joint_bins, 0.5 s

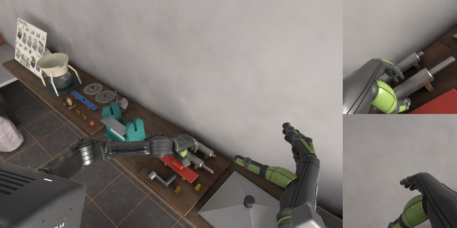R joints 59 45 -4 131 -117 75 -81, 435 -162 487, 38 90 -19, 91 -34 22, 96, tips 15 -12 123, 21 106 124, 4 106 125, -13 107 122, -28 104 102. L joints 50 34 -58 101 20 -72 56, 583 140 40, 20 -1 -98, -98 1 -20, 41, tips 15 -19 124, 24 -74 125, 6 -75 125, -10 -40 66, -21 -39 60. Torso joints 370. Camera 116 -229 837, 52 51 -68, 68 -73 -3

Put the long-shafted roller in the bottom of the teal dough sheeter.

128 128 128 128 128 128 128 255 128 128 128 128 128 128 128 128 128 128 128 128 128 128 128 126 128 127 126 126 131 129 61 128 124 128 128 132 128 128 133 128 128 128 128 128 128 128 128
